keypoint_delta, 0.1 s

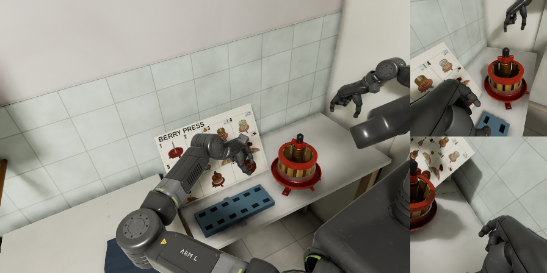R 474 660 909, 0 100 0, -80 0 60, 48, tips 15 4 124, 15 90 126, 6 44 74, -10 40 66, -21 39 60. L 80 678 671, 44 89 -13, -30 1 -95, 23, tips 15 -20 124, 15 -74 125, 6 -43 74, -10 -40 66, -21 -39 59. Base. Camera 883, -7 62 78, 99 10 0

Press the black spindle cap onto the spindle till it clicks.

R500500500504501497496501502t500500500i501500500m500500500r500500499l500500500 L485528495512495503506496495t500501500i500500500m500500500r500500500l500500500 B500500500
